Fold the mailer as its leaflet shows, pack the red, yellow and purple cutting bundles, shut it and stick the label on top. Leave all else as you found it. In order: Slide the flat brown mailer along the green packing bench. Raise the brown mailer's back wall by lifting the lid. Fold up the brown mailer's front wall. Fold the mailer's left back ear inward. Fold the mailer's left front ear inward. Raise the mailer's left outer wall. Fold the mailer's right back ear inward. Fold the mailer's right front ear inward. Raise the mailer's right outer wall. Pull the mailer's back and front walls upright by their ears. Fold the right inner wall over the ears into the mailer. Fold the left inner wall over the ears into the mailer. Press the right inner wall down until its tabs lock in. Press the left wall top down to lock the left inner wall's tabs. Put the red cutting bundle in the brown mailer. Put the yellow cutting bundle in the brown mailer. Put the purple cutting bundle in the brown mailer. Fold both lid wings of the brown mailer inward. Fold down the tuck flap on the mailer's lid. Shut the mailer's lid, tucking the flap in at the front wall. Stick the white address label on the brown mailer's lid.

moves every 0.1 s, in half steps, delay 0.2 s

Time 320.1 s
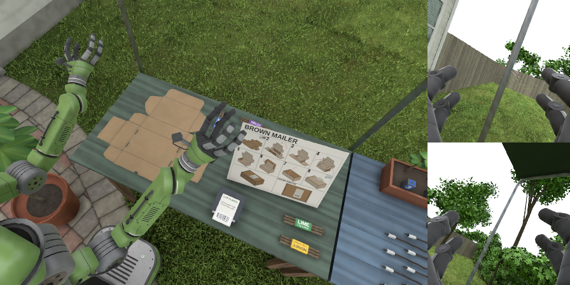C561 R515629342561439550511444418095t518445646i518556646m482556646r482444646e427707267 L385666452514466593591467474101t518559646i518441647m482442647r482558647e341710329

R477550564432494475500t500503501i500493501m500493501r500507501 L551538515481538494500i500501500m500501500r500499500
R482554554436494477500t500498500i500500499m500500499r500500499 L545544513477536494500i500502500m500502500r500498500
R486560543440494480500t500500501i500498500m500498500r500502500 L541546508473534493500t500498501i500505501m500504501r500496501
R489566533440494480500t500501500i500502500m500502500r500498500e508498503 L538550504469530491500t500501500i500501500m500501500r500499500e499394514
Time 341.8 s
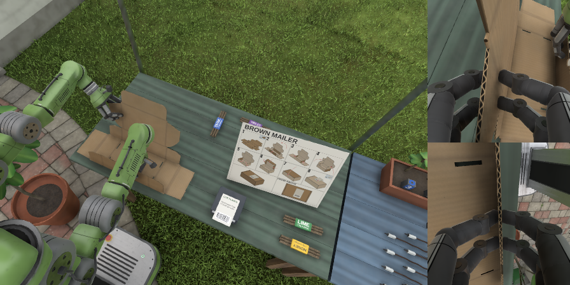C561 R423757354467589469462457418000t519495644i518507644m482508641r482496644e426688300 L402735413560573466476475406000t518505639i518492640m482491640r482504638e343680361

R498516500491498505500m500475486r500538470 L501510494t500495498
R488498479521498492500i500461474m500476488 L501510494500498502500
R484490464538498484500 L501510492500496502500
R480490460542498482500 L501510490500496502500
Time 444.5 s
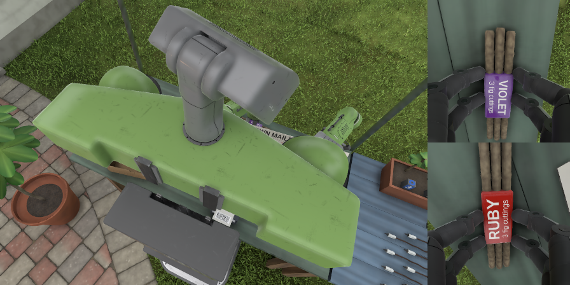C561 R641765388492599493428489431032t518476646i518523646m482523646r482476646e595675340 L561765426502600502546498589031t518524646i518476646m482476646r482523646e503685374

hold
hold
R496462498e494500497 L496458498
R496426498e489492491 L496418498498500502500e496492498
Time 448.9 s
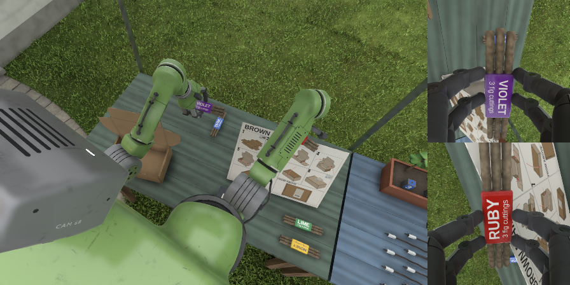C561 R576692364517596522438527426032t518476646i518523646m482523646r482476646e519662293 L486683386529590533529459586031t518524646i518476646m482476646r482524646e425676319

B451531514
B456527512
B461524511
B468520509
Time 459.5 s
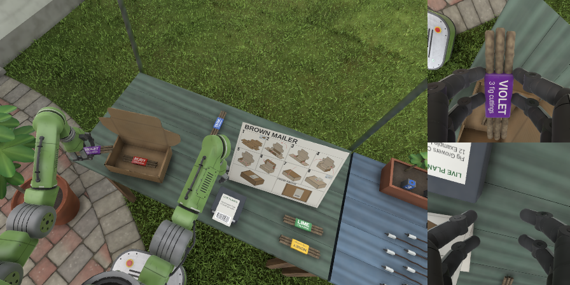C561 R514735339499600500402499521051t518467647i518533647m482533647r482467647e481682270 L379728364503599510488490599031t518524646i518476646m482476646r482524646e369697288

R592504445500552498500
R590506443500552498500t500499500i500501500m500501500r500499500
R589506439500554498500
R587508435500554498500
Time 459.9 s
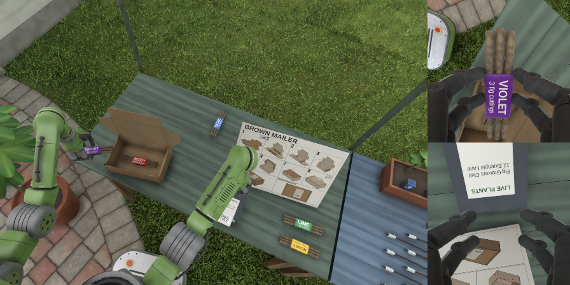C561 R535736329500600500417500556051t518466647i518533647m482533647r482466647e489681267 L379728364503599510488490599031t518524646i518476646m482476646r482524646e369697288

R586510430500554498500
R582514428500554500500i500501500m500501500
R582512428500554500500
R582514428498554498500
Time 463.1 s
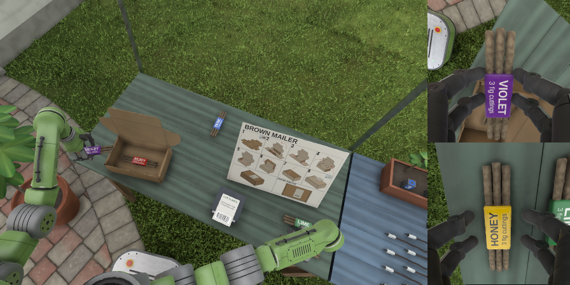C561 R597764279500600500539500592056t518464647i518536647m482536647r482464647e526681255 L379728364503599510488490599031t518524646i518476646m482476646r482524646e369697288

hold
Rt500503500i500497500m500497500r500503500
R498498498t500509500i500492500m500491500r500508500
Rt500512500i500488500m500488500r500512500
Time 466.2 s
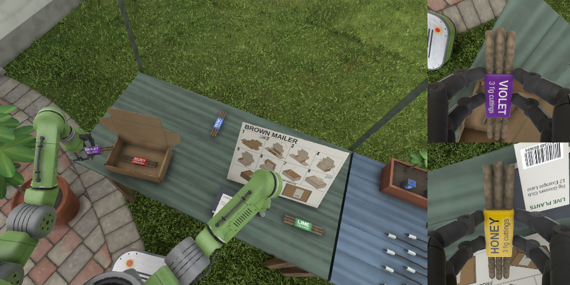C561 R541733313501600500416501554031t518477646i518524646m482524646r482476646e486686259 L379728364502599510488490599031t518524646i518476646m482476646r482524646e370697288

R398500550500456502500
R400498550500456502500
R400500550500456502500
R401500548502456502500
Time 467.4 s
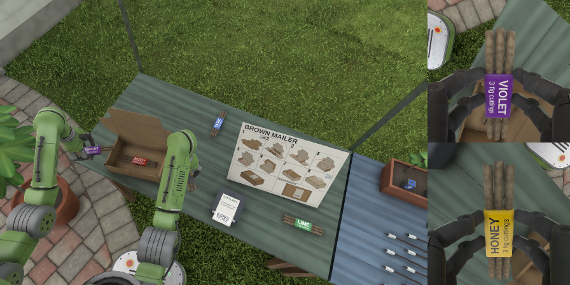C561 R477733345501600500409501458031t518477646i518524646m482524646r482476646e466687271 L379728364503599510488490599031t518524646i518476646m482476646r482524646e370697288

R399504544502448502500
R399506542502448502500
R399506544502448500500
R401506544502448500500
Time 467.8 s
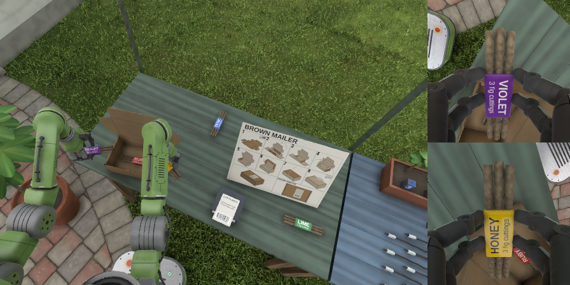C561 R456735355500600499432500427031t518477646i518524646m482524646r482476646e459687280 L379728364503599510488490599031t518524646i518476646m482476646r482524646e370697287

R401508542502448502500
R409512541502452502500
R434534531502464502500
R463560522502480500500
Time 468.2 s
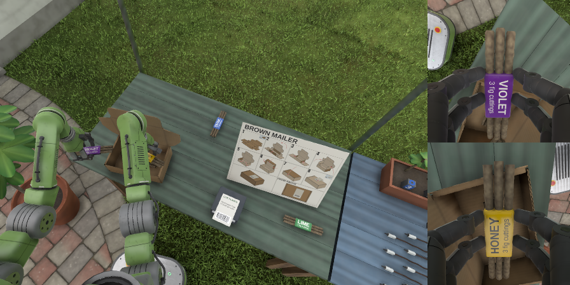C561 R434737364500600499465499406031t518477646i518524646m482524646r482476646e449684291 L379728364503599510488490599031t518524646i518476646m482476646r482524646e370697287

R489580513502492500500
R501582506
R506578501
R506566499t500506499i500491498m500491498r500509498
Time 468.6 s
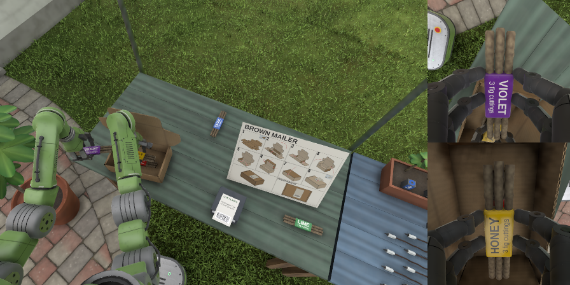C561 R426750369501600499478499402031t518477646i518524646m482523646r482476646e446689295 L379728364503599510488490599031t518524646i518476646m482476646r482524646e370697287

R506540497t500502499i500497499m500497499r500503499
Rt500499500i500501500m500501500r500499500
Rt500499500i500501500m500501500r500499500
Rt500498500i500502500m500502500r500498500
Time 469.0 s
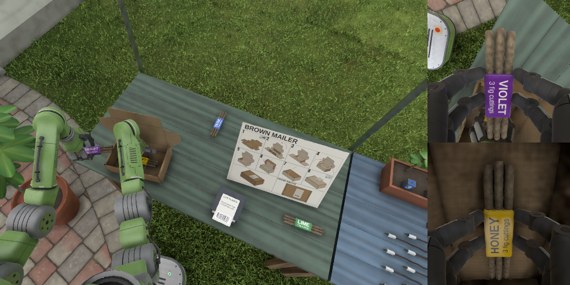C561 R427762369500600499478499402033t518476646i518525646m482524646r482476646e446692295 L379728364503599510488490599031t518524646i518476646m482476646r482524646e369697287

Rt500498500i500502500m500502500r500498500
Rt500495500i500504500m500505500r500495500
hold
hold
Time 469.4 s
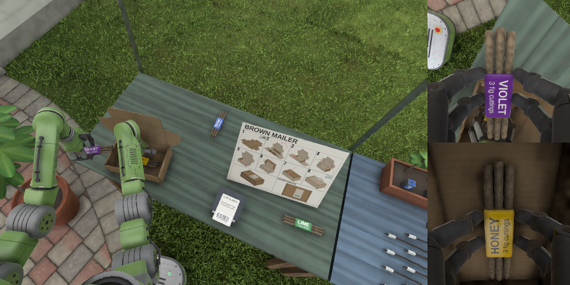C561 R427762369500600500478500403039t518473646i518528646m482527646r482472646e447692295 L379728364503599510488490599031t518524646i518476646m482476646r482524646e369697287

Rt500498500
Ri500501500m500501500
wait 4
R502498496
hold
hold
hold
R502452496t500502500i500497500m500497500r500503500e502496498
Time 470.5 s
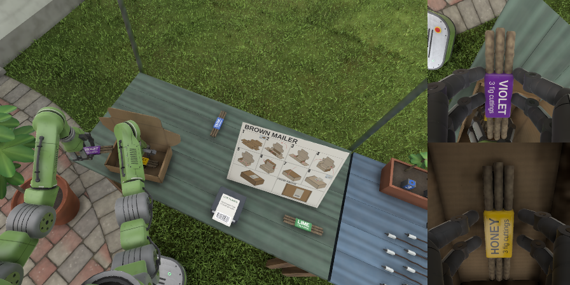C561 R427762369500600500477500403046t518469646i518531646m482531646r482469646e447692295 L379728364503599510488490599031t518524646i518476646m482476646r482524646e369697287

R503408494t500505499i500492499m500492499r500508499
R507392491502500502500t500501500i500499500m500498500r500501500
R520402482502502504500t500505499i500494499m500494499r500506499
R547422469505504511500t500499501i500502501m500502501r500498501
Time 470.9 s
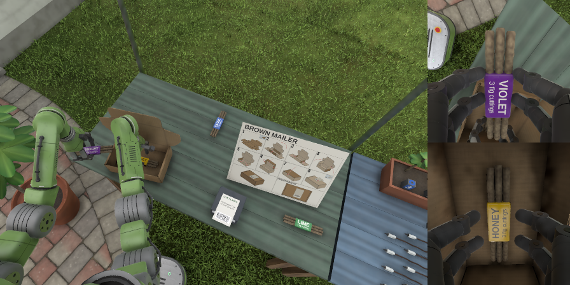C561 R428747369500600501478501403038t518472646i518526646m482526646r482474646e447689293 L379728364503599510488490599031t518524646i518476646m482476646r482524646e369697287

R575442456507506515500t500500501i500501501m500501501r500499501 L508498497
R592456447508508519500 L546506503498510502500e515494514
R596458448510508523500i500499500m500499500r500501500e559518440 L586516507496520504500e530488525
R599460460509506529500t500501500i500499500m500499500r500501500e559514454 L605522511494526503500
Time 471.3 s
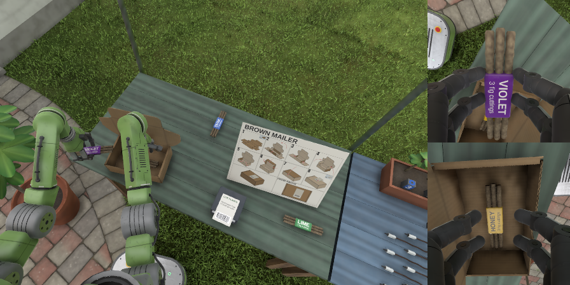C561 R441733361490599507473504404039t518472647i518527647m482527647r482473647e456690282 L382729365503600509490491599031t518524646i518476646m482476646r482524646e371696288

R601464478510502537500 L609524511494526503500
R602464501513496548500t500502500 L609522511494526503500t500494499m500513496r500487496
R603466517516492556500t500502500i500499500m500499500r500501500 L605524511494526503500
R604466529518490562500t500504499i500494499m500494499r500506499 L593532512496522502500
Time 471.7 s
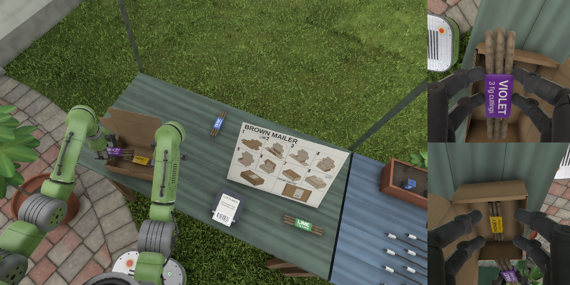C561 R461725357464592515471504404037t518473647i518526647m482526647r482474647e470692275 L405734367501600503509497599031t518524646i518477646m482476646r482524646e380694296

R599470534518490562500t500502500i500498500m500498500r500502500 L575544510496518500500
R578480542517492552500t500504499i500496499m500495499r500504499 L543568509
R547494553514494540500t500499500i500501500m500499500r500499500 L515584508
R501514568508498523500t500500501i500500501m500501500r500500501 L498582504
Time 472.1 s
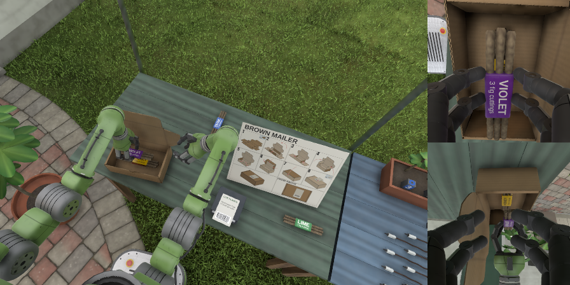C561 R481719365428566521476504403030t518477646i518523646m482523646r482477646e489686284 L421744370499600499522501597031t518524646i518477646m482477646r482524646e388695302

R470528575503500508500t500500501i500501501r500499501 L492566499502500498500t500495498i500509497m500509497r500490497
R467522551m500501500 L492538497t500498499i500503499m500503499r500497499
L494512497t500501500i500499500m500499500r500501500
Lt500502500i500499500m500499500
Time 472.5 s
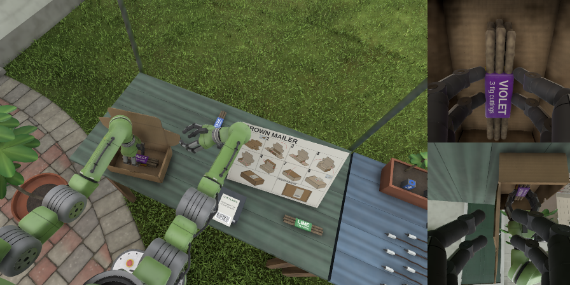C561 R479723379420556521477505403030t518477647i518523647m482523646r482477647e494681296 L421758371500600500522500597032t518524646i518476646m482476646r482524646e388701301

Lt500502500i500498500m500499500r500502500
Lt500502500i500498500m500498500r500502500
Lt500504500i500495500m500495500r500506500
R496500500 Lr500505500
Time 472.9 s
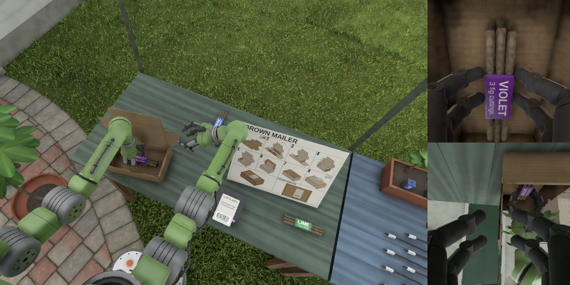C561 R479723378421557522477505403030t518477647i518523647m482523646r482477647e493682296 L421758370500600500522500597037t518527646i518474646m482474646r482526647e387701301

hold
Li500498500r500501500
hold
R498498496
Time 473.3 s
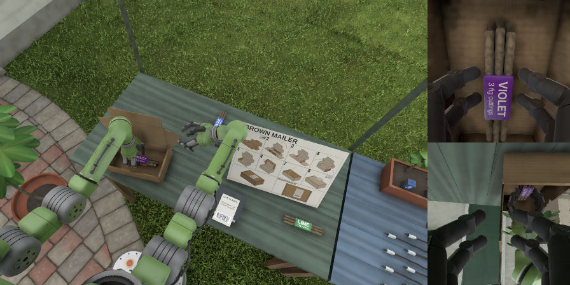C561 R479723379421557522477505403030t518477647i518523647m482523646r482477647e493682296 L421758371500600500522500597045t518530646i518470646m482470646r482531647e387701301

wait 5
R496498498
R494498497 L496498498
hold
hold
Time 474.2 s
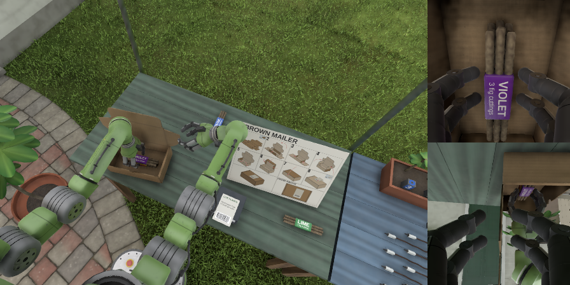C561 R478723379421557522477505403030t518477647i518523647m482523646r482477647e493682296 L421758371500600500522500597045t518530646i518469646m482470646r482531647e387701301

hold
L496452496t500498500i500502500m500502500r500497499
L494406495t500495499i500508499m500508499r500491498
L484390500500500498500t500499500i500501500m500501500r500498500
L469398505t500496499i500506499m500506499r500494499
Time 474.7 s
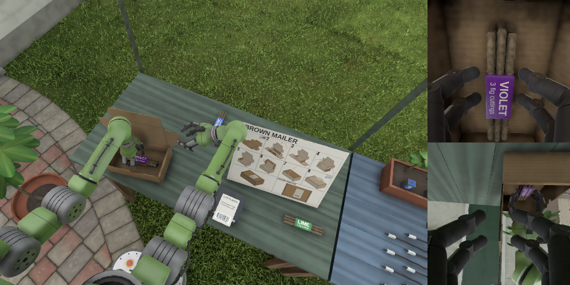C561 R478723379421557522477505403030t518477647i518523647m482523646r482477647e493682296 L421752371500600501522499598043t518529646i518470646m482471646r482530646e387698301

L450402515501500494500t500501501i500498501m500498501r500502501
L433410523501500492500t500500501i500500501m500499501r500501501
L427416527499502492500
L425416528499502492500t500499500i500501500m500501500r500500501
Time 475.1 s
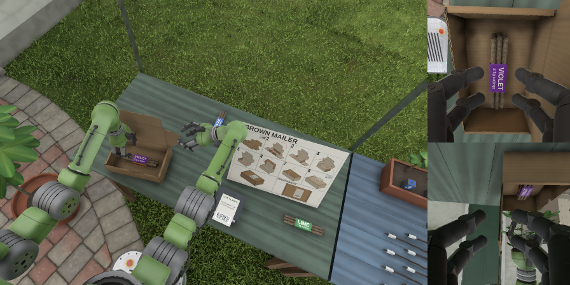C561 R478723379421557522477505403030t518477647i518523647m482523646r482477647e493682296 L413731373503600501522498597037t518527646i518474646m482474646r482526646e383689303

L425416526501500492500t500496499i500505499m500506499r500495499
L427416525501500492500t500498500i500502500m500502500r500498500
L431418527501500492500t500497499i500505499m500504499r500495499
L437428530501500494500t500499500i500500501m500500501r500500501
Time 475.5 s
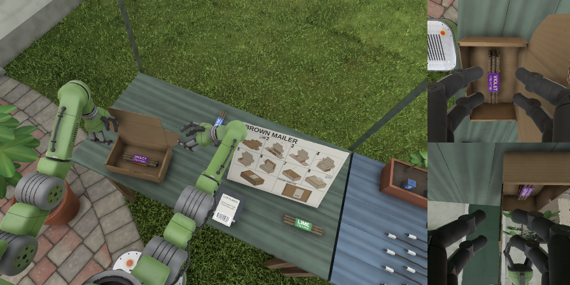C561 R478723379421557522477505403030t518477647i518523647m482523646r482477647e493682296 L398713379510600502523496597034t518525646i518476646m482476646r482525646e376676308

L455458542500500496500t500497499i500504499m500505499r500495499
Re502500504 L478492556500500496500t500499500i500500501m500500501r500500501e491456545
L503528569t500498500i500504499m500504499r500496499
L519548572t500500501i500499500m500498500r500502500
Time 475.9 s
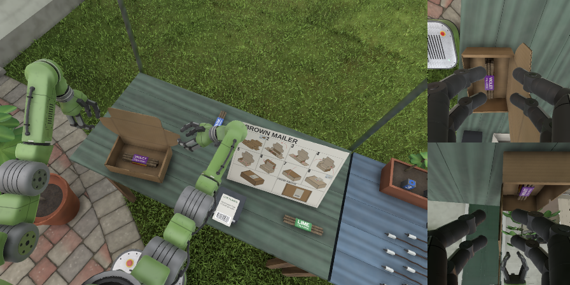C561 R478723379421557522477505403030t518477647i518523647m482523646r482477647e493682296 L387701387514599501523496597029t518523646i518478646m482479646r482522646e371665315

L519540546m500498500
hold
L502500498
hold
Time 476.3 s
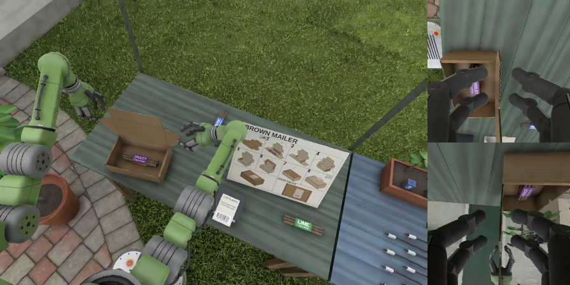C561 R478724379421557522477505403030t518477647i518523647m482523646r482477647e493683296 L389709400515599500523496597028t518523647i518478646m482478646r482523646e372665324

hold
hold
hold
L502502500
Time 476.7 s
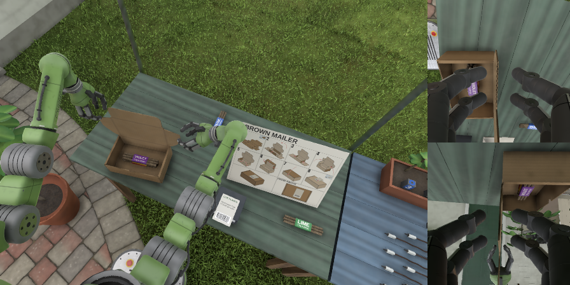C561 R478723378421557522477505403030t518477647i518523647m482523646r482477647e493683296 L389708399515599502522495597029t518523647i518478646m482477646r482523646e372666323

L502502498
hold
hold
hold
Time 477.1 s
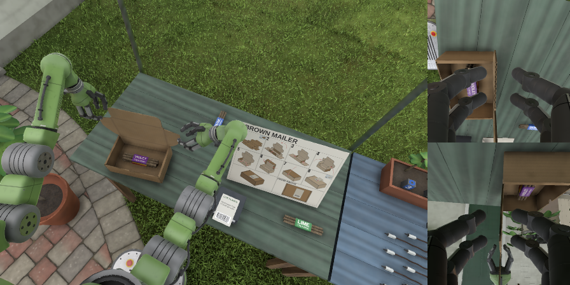C561 R478723379421557522477505403030t518477647i518523647m482523646r482477647e493683296 L390709400515599501523495597029t518523647i518478646m482477646r482523646e373666324

hold
R486506499t500503499i500497499m500498500r500503499 L502514496t500498500i500501500m500502500r500498500
R476516501t500507498i500491497m500492498r500510497 L505528494t500492498i500510497m500511497r500489497
R470520503500498500500t500503500i500496500m500496500r500504500 L507536495500502500500t500497500i500503500m500504500r500496500
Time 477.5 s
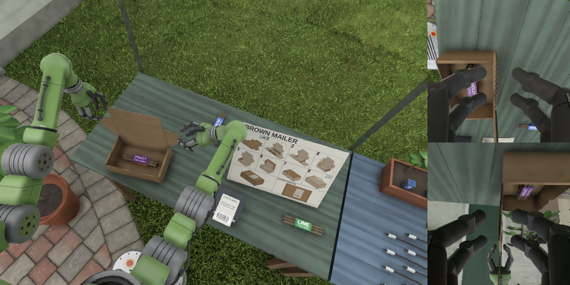C561 R478723379421557522477505403030t518478647i518523647m482523646r482477647e492683296 L390709400515599502522495597029t518523647i518478646m482477646r482523646e373667323

R470518503t500507498i500490497m500490497r500510497 L505534494t500492498i500510497m500510497r500490497
R470518503t500500501i500501501m500501501r500499501 L505536492t500500501i500498502m500498502r500502502
R472518501t500503499i500496499m500496499r500505499 L505532492t500498500i500502500m500502500r500498500
R482510500t500512495i500484493m500483493r500517493 L502518496t500489496i500515494m500515494r500485494
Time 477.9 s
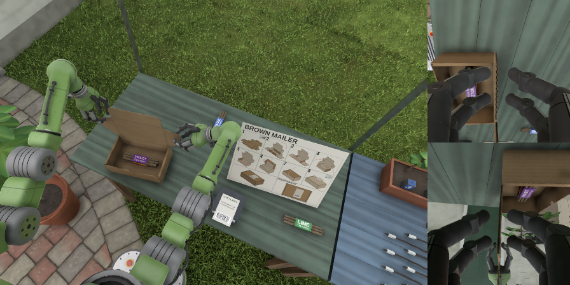C561 R472728380421557521478505403015t518484645i518515645m482515645r482485645e490686296 L391717399515599501523495597014t518515645i518485644m482486645r482515645e373672322

R492502497t500503500i500498501m500498501r500502501 L500506496t500497501i500502501m500502501r500497501
Rt500500502i500501503m500501503r500499503 Lt500499501i500500502m500500502r500500502
Rt500496502i500503502m500503502r500498502 Lt500501501i500499501m500500501r500500501
Rt500512495i500481491m500481491r500519491 Lt500485493i500521490m500521490r500479490
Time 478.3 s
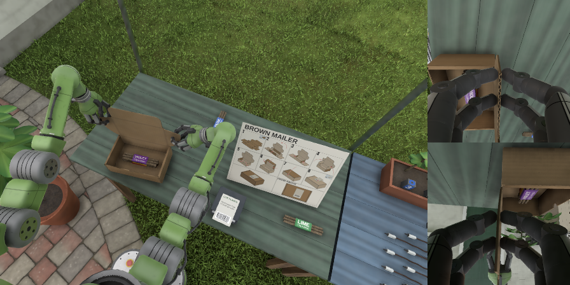C561 R469730381421557521478505403004t518490644i518510644m482509644r482490644e488687296 L392721399515599501523495597004t518510645i518490644m482490644r482510644e374674322

Rt500525486i500465478m500465478r500535478 Lt500474485i500536477m500536477r500465477
Rt500500502i500505502m500505503r500496502 Lt500502501i500497502m500499501r500502501
R500498496t500504499i500492497m500492497r500511496 Lt500491496i500512495m500514493r500486493
Rt500515492i500476486m500476486r500527484 Lt500480489i500527484m500529482r500471482
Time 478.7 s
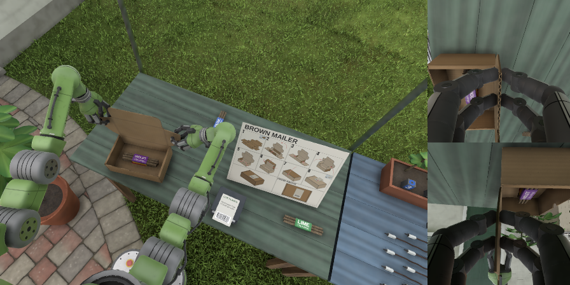C561 R469730381421557521478505403000t518493644i518506643m482506643r482493644e488687296 L392721399515599501523495597000t518507644i518494643m482494644r482506644e374674322

R499500494500502500500t500525483i500462472m500463472r500539471 L498498496500496500500t500474483i500535474m500536473r500463473
R495500485502518500500i500464474m500465474 L497498488500480500500i500534475
R490500477502538500500t500523485 L498498480500462498500m500535474r500465474
R487498469500548502500r500537473 L499496472500452496500
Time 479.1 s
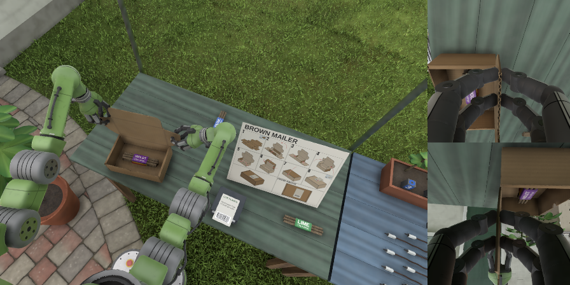C561 R469730380421557523476505403000t518494644i518506644m482506644r482493645e487690292 L392721398515599502521495598000t518507644i518494643m482494644r482506644e374674321

R483498466500550504500 L499496472500450496500
R481500472502548504500 L500498476500452498500i500533476
R480502476502548504500i500466476r500536473 L504500478498452498500
R480502480502550504500 L506502479498450496500
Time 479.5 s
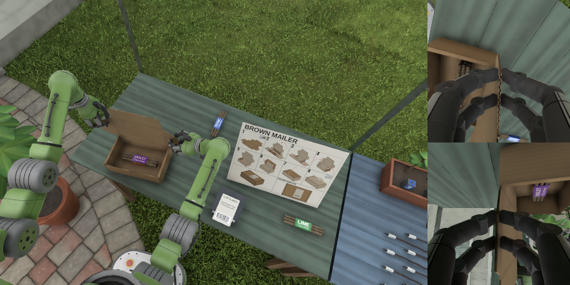C561 R467730375433556548445505417000t518493644i518506644m482506644r482494644e478704272 L391721394515599507486495599000t518507644i518494643m482494644r482506644e373677314

R478500482502550504500 L508502479498450496500
R476500481502550504500 L508500477500452496500
R474502483502550504500 L510500479500452496500
R473502485504550504500 L512500479501450494500
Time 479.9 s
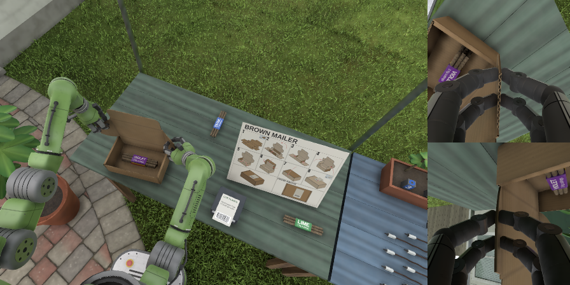C561 R464730372453555569419504442000t518493644i518505643m482506644r482494644e468711254 L392721390513598512452496588000t518507644i518494643m482494644r482506644e373679307

R473504485506550505500 L514502479503450494500
R473504487506550503500 L514502479505452494500
R471504489506550503500 L514502481505452494500
R471506493508550505500 L516502484505452492500
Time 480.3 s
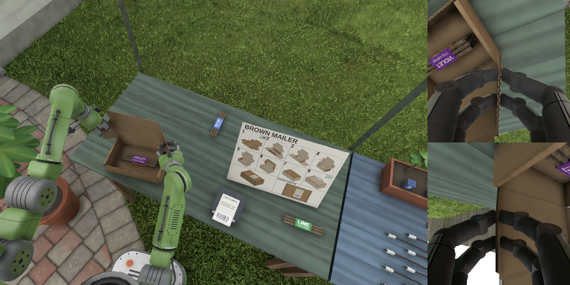C561 R460731369480553583403503475000t518493644i518505643m482506644r482494644e463713241 L394721386510598518424496565000t518506644i518494643m482494644r482506644e374681301

R470506495510548505500 L516502484505452492500
R470506497510548505500e498506502 L516504484505452492500e506522479
R472506497512546503500e490504519 L514506483507456493500e504530476
R481514492520530500500 L506514479517472490500
